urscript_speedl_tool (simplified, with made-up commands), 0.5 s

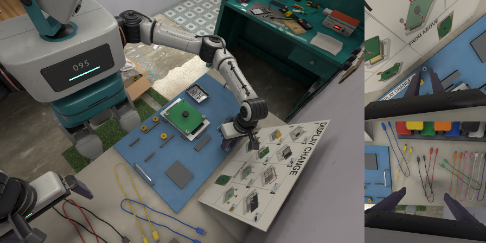R -253 540 49, 0 100 0, -76 0 -65, 128. L 241 696 313, -1 100 0, -96 -1 -28, 28. Base. Camera 1598, 7 85 52, 100 -8 0

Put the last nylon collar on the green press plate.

right: speedl(in_tool([0.000, 0.000, 0.000, 0.00, 0.00, 0.00]), a=5)
right: rq_move(0)
left: speedl(in_tool([0.009, -0.002, 0.007, 0.00, 0.01, -0.01]), a=5)
left: rq_move(199)
set_base([0.000, 0.000, 0.000])
